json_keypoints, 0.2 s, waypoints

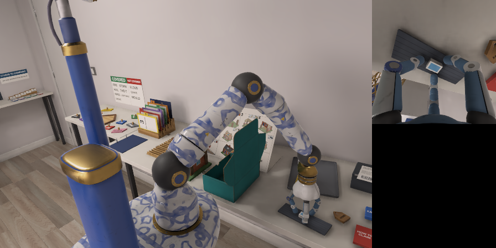R 449 -263 826, -1 0 -100, -13 -99 0, 46, tips 0 -31 147, 27 15 147, -27 16 147. Base. Camera -365 -490 1548, 67 64 -38, 66 -75 -10
{"arm": {"points": [450.4, -262.9, 946.0, 453.7, -230.5, 825.9, 445.2, -296.0, 826.2], "thumb": [0.0, -31.2, 146.6], "index": [26.8, 15.5, 147.1], "middle": [-26.7, 15.6, 146.7]}, "base": [0.0, 0.0, 0.000]}

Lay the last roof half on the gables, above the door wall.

{"arm": {"points": [450.4, -263.0, 946.1, 452.3, -241.8, 826.0, 446.7, -285.0, 826.2], "thumb": [0.0, -19.4, 146.6], "index": [15.1, 8.8, 146.6], "middle": [-16.0, 9.4, 146.7]}}
